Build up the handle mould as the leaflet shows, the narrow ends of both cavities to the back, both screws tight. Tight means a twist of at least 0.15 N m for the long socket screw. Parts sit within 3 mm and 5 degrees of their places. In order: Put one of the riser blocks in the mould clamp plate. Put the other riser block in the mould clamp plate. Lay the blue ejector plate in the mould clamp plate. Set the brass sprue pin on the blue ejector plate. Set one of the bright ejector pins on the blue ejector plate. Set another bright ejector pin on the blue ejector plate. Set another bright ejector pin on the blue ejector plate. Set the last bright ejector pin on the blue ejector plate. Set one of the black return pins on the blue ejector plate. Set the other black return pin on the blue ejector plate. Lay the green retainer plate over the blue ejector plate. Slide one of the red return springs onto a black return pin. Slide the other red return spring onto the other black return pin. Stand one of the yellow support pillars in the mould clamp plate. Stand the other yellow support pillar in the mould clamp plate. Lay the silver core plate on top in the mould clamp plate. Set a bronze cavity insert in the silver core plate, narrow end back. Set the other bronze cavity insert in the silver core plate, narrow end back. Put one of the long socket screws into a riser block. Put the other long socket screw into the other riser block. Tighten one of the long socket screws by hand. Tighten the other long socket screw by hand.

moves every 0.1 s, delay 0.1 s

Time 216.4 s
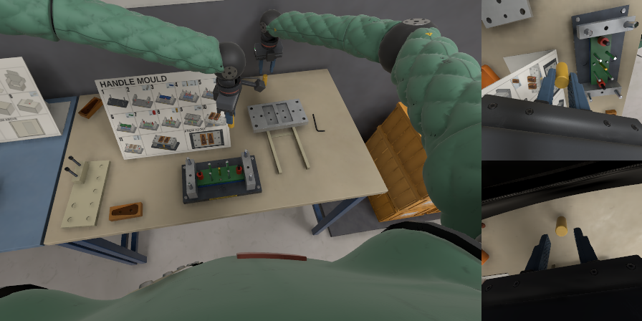C560 R527682469500600500598500518039e594582368 L489651372500600501476501403021e379542346 E491560

L472524458
L480537469
L489547483
R500499499 L495552491e507537502
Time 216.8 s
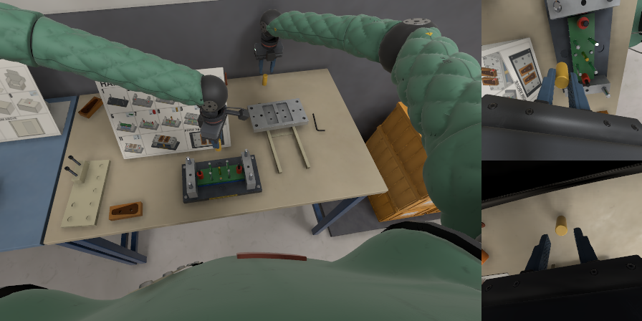C560 R527681470500600500598500518039e594582369 L479663358500600500476500403021e369548342 E491560

L498547497e509531503
L500533498
L499520498
L499508498
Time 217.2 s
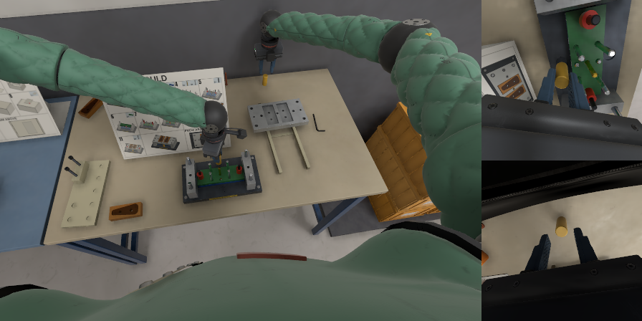C560 R527682469500600500598500518039e594583368 L478681356500600500476500403021e371560341 E491560

L499501499
hold
hold
hold
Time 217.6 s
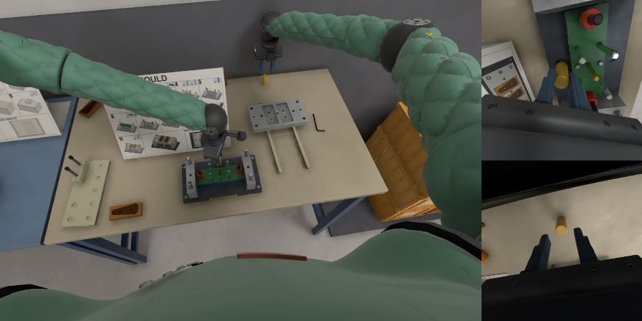C560 R527682469500600500598500518039e594582368 L478683356500600500476500403021e371562342 E491560

hold
hold
L500499499
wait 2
L500498498
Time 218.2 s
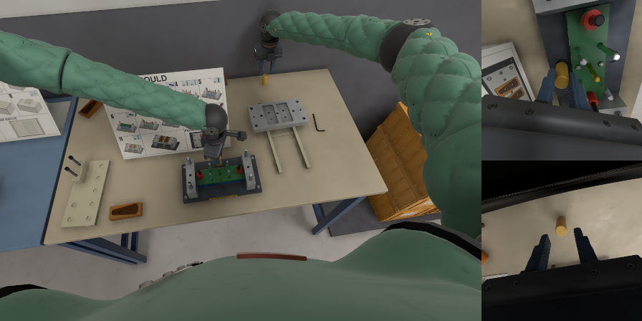C560 R527682469500600500598500518039e594583368 L478683356500600500476500403021e372563342 E491560

hold
R499501498 L500501498
R499507498 L499506498
R499514499 L499509498
R499518499 L500508499
R499517499 L500505499
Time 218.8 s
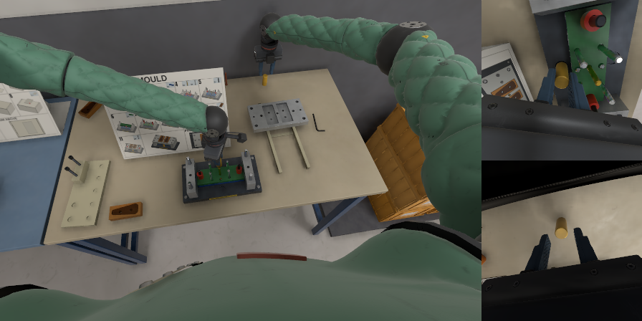C560 R527686469500600500598500518039e592585368 L478686356500600500476500403021e372564342 E491560

R499511498
R500505498
hold
hold
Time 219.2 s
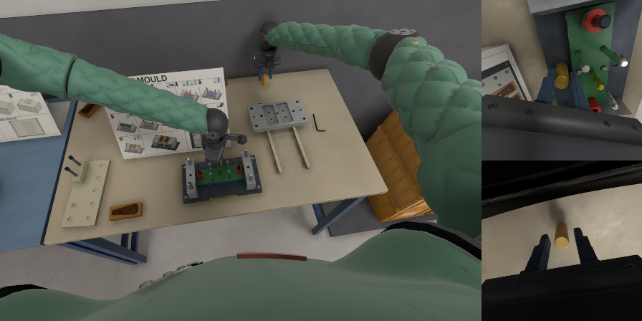C560 R527692469500600500598500518039e590588367 L479687356500600500476500403021e373566342 E491560

hold
hold
hold
R499497498
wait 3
R500497499500500500461 L500499499500500500511
hold
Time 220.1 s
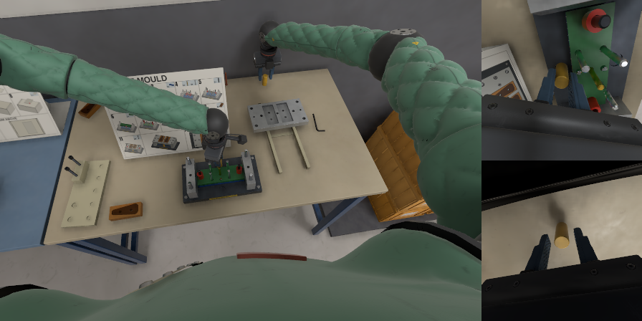C560 R527691469500600500598500518039e590588368 L479687356499600500476500403021e373566342 E491560

hold
hold
hold
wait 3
R499489498 L499489498
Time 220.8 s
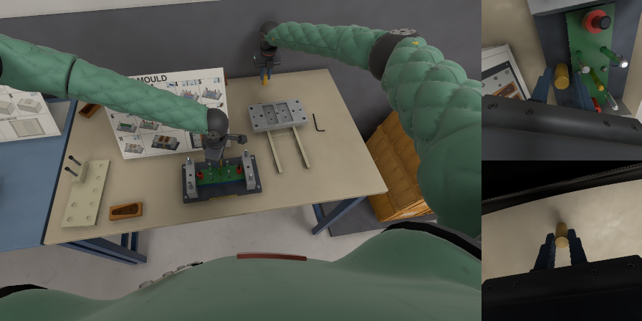C560 R527691469500600500598500518021e590588368 L479687356499600500476500403032e373566342 E491560

R499477498 L499476498e496486500
R500460499 L498460498e492475499
R499448496500499500500 L495450495500499499500e488469496
R496444489500497500500 L482455488500497500500
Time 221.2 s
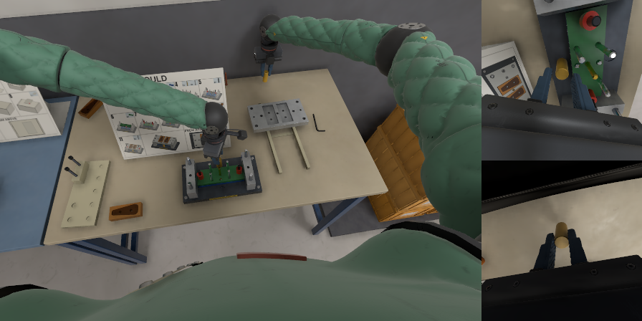C560 R527683469500600500598500518021e594583367 L478679356500600500476500403032e371559341 E491560

R493446480500495500500 L468466482500495500500
R488458467500492500500 L457483475500494500500
R484472457500489500500 L451496472499493500530
R482486450499488500500 L449502471499493500500e458500465
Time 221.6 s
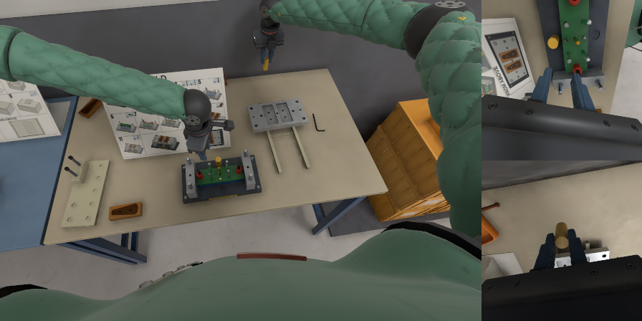C560 R525663461500600501597500525021e605572367 L467664350500600501482501402032e356550333 E491560

R482493447499487500500 L448504471500492500500e459499462
R483497447499487500500 L451503472500493500500
R482497446500486500500 L450503471500492500500
R482497444500486500500 L448503470500492501500
